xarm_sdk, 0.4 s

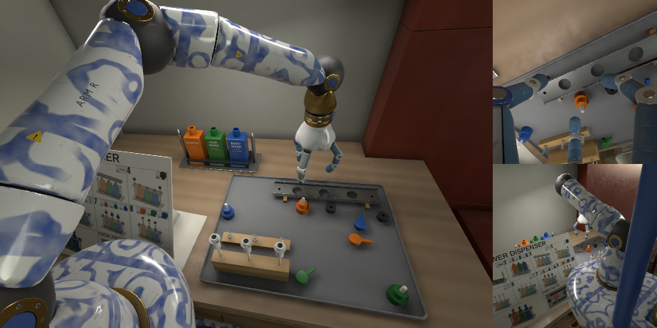R 520 -288 105, 0 0 -100, -81 -58 -1, 79, tips 0 -48 146, 41 24 146, -41 24 146. Base. Camera 65 -242 538, 71 21 -68, 20 -98 -9
arm.set_servo_cartesian([520.5, -288.1, 104.7, -179.7, -0.1, -54.6])
arm.set_gripper_position(475)
arm.move_thumb(0.0, -47.8, 146.3)
arm.move_index(41.5, 23.6, 146.1)
arm.move_middle(-41.2, 24.0, 146.3)
base.move(0.0, 0.0, 0.0)

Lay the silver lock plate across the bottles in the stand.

arm.set_servo_cartesian([500.6, -328.0, 72.2, -179.8, -0.1, -88.8])
arm.set_gripper_position(480)
arm.move_thumb(0.0, -48.0, 146.4)
arm.move_index(41.5, 23.8, 146.1)
arm.move_middle(-41.8, 24.4, 146.2)
